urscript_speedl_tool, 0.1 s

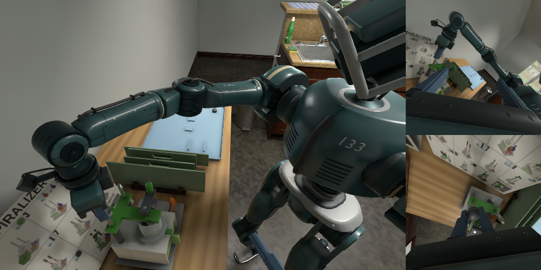R -223 442 238, 0 100 0, -49 0 87, 25. L 23 292 74, -40 10 91, 82 -42 40, 110. Base. Camera 715, 1 66 75, 100 -1 0

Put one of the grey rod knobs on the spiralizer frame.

speedl(in_tool([-0.003, 0.002, 0.018, 0.00, 0.00, 0.00]), a=5) # right
rq_move(254) # right
speedl(in_tool([0.000, 0.000, 0.000, 0.00, 0.00, 0.00]), a=5) # left
rq_move(0) # left
set_base([0.000, 0.000, 0.00])
